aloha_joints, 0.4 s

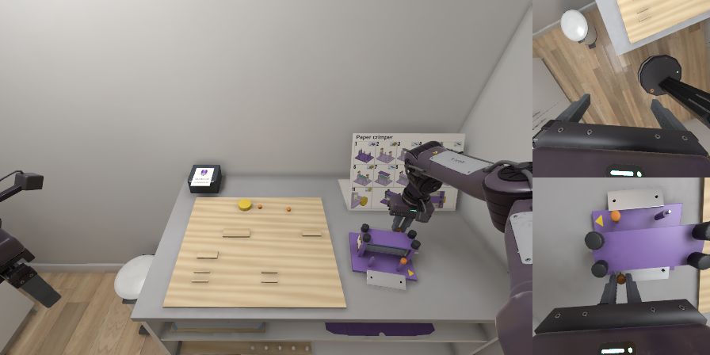R joints 84 56 -121 41 -62 24 -70, 489 -602 95, 0 0 -100, 48 88 0, 15. L joints 145 46 -139 111 -73 31 98, 453 270 351, 0 0 -100, -71 -70 0, 110. Torso joints 877. Base. Camera 137 -29 738, 73 -25 -64, -32 -95 0
[2.530, 0.807, -2.431, 1.937, -1.275, 0.538, 1.707, 1.00, 1.466, 0.977, -2.109, 0.711, -1.085, 0.420, -1.220, 0.14, 0.877, 0.000, 0.000, 0.000]

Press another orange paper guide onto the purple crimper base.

[2.530, 0.807, -2.431, 1.937, -1.275, 0.538, 1.707, 1.00, 1.432, 0.962, -2.105, 0.686, -1.060, 0.432, -1.214, 0.08, 0.877, 0.000, 0.000, 0.000]
